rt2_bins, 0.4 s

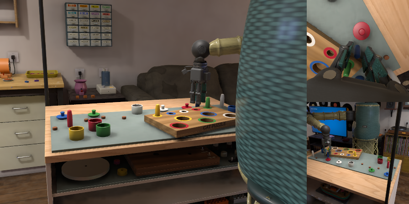R 687 -331 68, 0 0 -100, 28 -96 0, 36. Camera -240 675 380, 76 -61 -24, -62 -79 2

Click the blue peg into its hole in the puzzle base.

0 128 129 125 128 128 128 172
